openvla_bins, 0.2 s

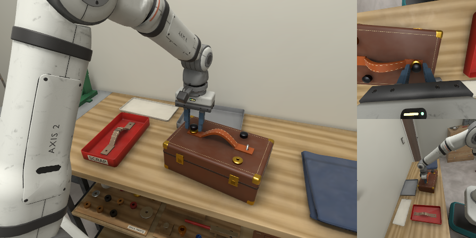R 50 21 718, 1 84 55, -93 -19 31, 32. Camera 1355, -1 -83 -56

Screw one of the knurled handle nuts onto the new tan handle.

128 128 128 127 76 94 75
